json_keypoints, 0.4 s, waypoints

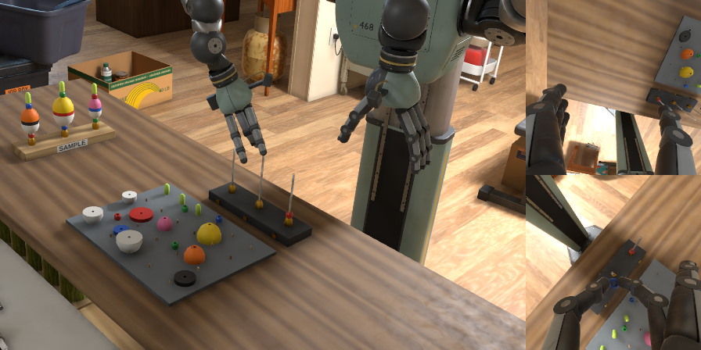R 396 -161 204, -26 42 -87, 85 53 0, 9, tips 0 -14 145, 23 94 137, 0 13 146, -23 93 137. L 527 189 346, 0 0 -100, 0 -100 0, 126, tips 0 76 145, 23 -74 147, 0 -74 147, -23 -74 147. Base. Camera 1560 603 844, -75 -47 -46, -57 82 8
{"right": {"points": [427.3, -211.8, 308.2, 383.7, -168.8, 203.9, 408.5, -153.3, 204.1], "thumb": [0.0, -13.7, 144.7], "index": [23.0, 93.7, 136.8], "middle": [0.0, 13.2, 146.3], "ring": [-23.0, 92.8, 137.4]}, "left": {"points": [527.6, 189.1, 465.8, 527.2, 116.2, 345.7, 527.2, 262.3, 345.8], "thumb": [0.0, 75.7, 144.9], "index": [23.0, -74.1, 146.5], "middle": [0.0, -74.0, 146.5], "ring": [-23.0, -74.0, 146.5]}, "base": [0.0, 0.0, 0.000]}

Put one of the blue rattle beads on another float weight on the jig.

{"right": {"points": [402.6, -206.6, 296.0, 374.3, -153.7, 191.7, 391.1, -143.1, 194.4], "thumb": [0.0, -9.5, 143.3], "index": [23.0, 93.9, 136.8], "middle": [0.0, 6.2, 143.8], "ring": [-23.0, 93.1, 137.3]}, "left": {"points": [527.2, 189.0, 466.0, 526.9, 116.0, 346.0, 526.8, 262.1, 346.1]}}
